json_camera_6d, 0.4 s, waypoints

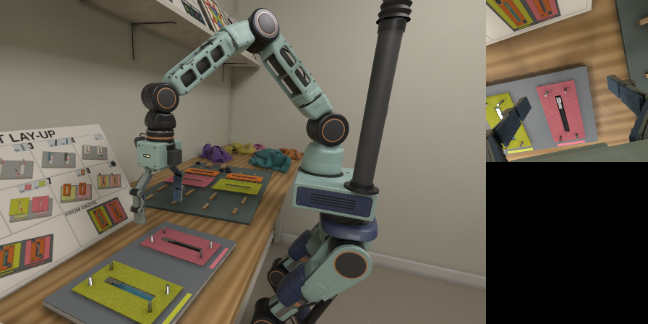R -210 125 620, -7 97 23, 32 -20 93, 138. Base. Camera 359, 6 -97 -24
{"arm": {"position": [-0.210, 0.125, 0.620], "rotation": [-0.944, -0.141, 0.300, 0.323, -0.195, 0.926], "gripper": 0.138}, "base": [0.000, 0.000, 0.000]}

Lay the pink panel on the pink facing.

{"arm": {"position": [-0.216, 0.086, 0.771], "rotation": [-0.954, -0.133, 0.271, 0.293, -0.203, 0.934], "gripper": 0.138}, "base": [0.000, 0.000, 0.000]}
